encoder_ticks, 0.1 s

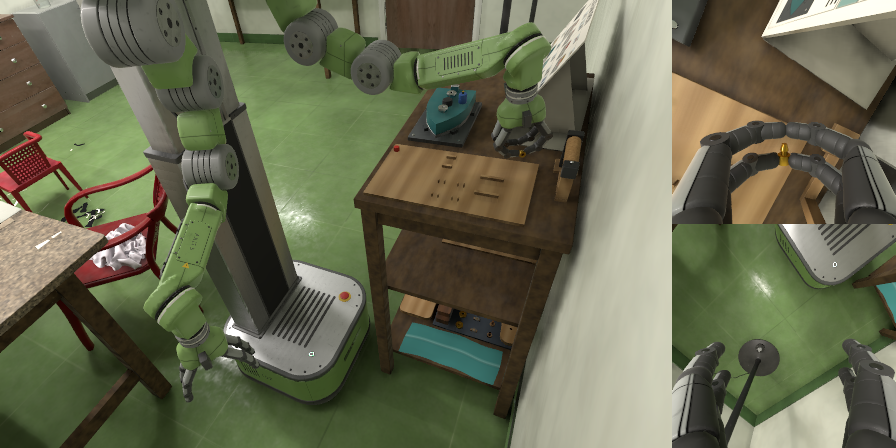R joints 68 -35 39 78 150 99 29, 175 -429 689, 0 0 -100, 60 80 0, 126, tips 18 -74 147, 18 74 147, -18 74 147, -18 -74 147. L joints 0 23 34 50 126 125 -20, 634 242 906, 10 17 -98, 89 43 16, 0, tips 19 8 130, 18 -5 130, -18 -12 131, -18 13 131. Torso joints 733. Base. Camera 692 -651 1483, -42 61 -67, 88 45 -14
2821,1650,2494,2940,3749,3179,2374,126,18,-74,147,18,74,147,-18,74,147,-18,-74,147,2049,2305,2438,2613,3479,3475,1820,0,19,8,130,18,-5,130,-18,-12,131,-18,13,131,733,0,0,2048

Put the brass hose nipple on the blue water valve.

2821,1650,2494,2940,3749,3179,2375,126,18,-74,147,18,74,147,-18,74,147,-18,-74,147,2010,2271,2499,2584,3358,3541,1726,0,19,7,129,18,-3,128,-18,-8,128,-18,9,129,733,0,0,2048
